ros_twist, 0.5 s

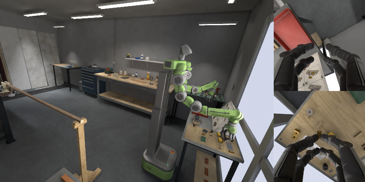R 588 -223 72, -3 -1 -100, -72 69 1, 2, tips 19 -8 147, 18 10 147, -18 7 146, -18 -6 146. L 441 475 176, 0 0 -100, 54 84 0, 26, tips 18 21 146, 18 -21 147, -18 -21 147, -18 21 147. Base. Camera 278 -1432 766, -44 84 -32, 87 49 8

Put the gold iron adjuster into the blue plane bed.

right_twist: {linear: {x: -0.114, y: 0.201, z: 0.015}, angular: {x: -0.02, y: 0.17, z: 0.34}}
right_gripper: {position: 0.000}
right_thumb: {thumb_x: 0.000, thumb_y: 0.000, thumb_z: 0.000}
right_index: {index_x: 0.000, index_y: 0.000, index_z: 0.000}
right_middle: {middle_x: 0.000, middle_y: 0.000, middle_z: 0.000}
right_ring: {ring_x: 0.000, ring_y: 0.000, ring_z: 0.000}
left_twist: {linear: {x: -0.001, y: 0.001, z: 0.000}, angular: {x: 0.00, y: 0.00, z: 0.00}}
left_gripper: {position: 0.026}
left_thumb: {thumb_x: 0.000, thumb_y: 0.000, thumb_z: 0.000}
left_index: {index_x: 0.000, index_y: 0.000, index_z: 0.000}
left_middle: {middle_x: 0.000, middle_y: 0.000, middle_z: 0.000}
left_ring: {ring_x: 0.000, ring_y: 0.000, ring_z: 0.000}
cmd_vel: {linear: {x: 0.000, y: 0.000}, angular: {z: 0.000}}
